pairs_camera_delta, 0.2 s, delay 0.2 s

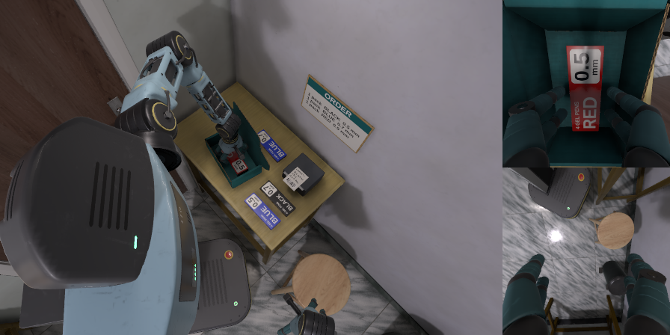R 146 447 886, 0 39 92, 78 -57 24, 112, tips 19 -66 131, 19 66 131, -19 66 131, -19 -66 131. L -76 -55 1224, 0 39 92, -86 48 -20, 57, tips 19 36 131, 19 -37 131, -19 -37 131, -19 36 131. Base. Camera 1161, 0 -39 -92

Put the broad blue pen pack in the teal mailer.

R: position x=+0 y=+0 z=+0 rotation rx=+0.1 ry=+0.0 rz=+0.0 thumb thumb_x=+0 thumb_y=+0 thumb_z=+0 index index_x=+0 index_y=+0 index_z=+0 middle middle_x=+0 middle_y=+0 middle_z=+0 ring ring_x=+0 ring_y=+0 ring_z=+0 | L: position x=-24 y=-25 z=-102 rotation rx=-0.1 ry=-0.1 rz=+0.0 grip=+4 thumb thumb_x=+0 thumb_y=+2 thumb_z=+0 index index_x=+0 index_y=-2 index_z=+0 middle middle_x=+0 middle_y=-2 middle_z=+0 ring ring_x=+0 ring_y=+2 ring_z=+0 | base forward=+0 left=+0 turn_left=+0.0
